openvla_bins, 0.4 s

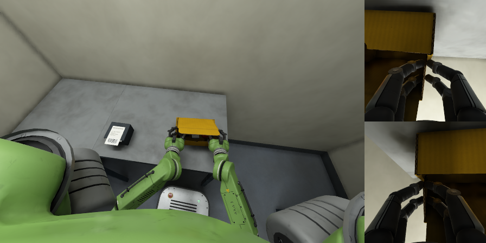R 183 63 720, 9 -51 86, -99 -10 5, 0, tips 19 -8 147, 18 6 146, -18 7 147, -18 -7 146. L -27 53 715, 9 -51 86, -100 -7 6, 1, tips 19 9 147, 18 -8 146, -18 -10 147, -18 7 147. Base. Head 10 58. Camera 748, 0 -53 -85

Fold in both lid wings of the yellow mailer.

128 128 128 128 128 128 1 128 128 128 128 129 129 128 129 129 128 128 128 87 135 114 127 128 129 34 128 136 128 128 119 128 128 120 127 128 138 128 128 128 128 128 128
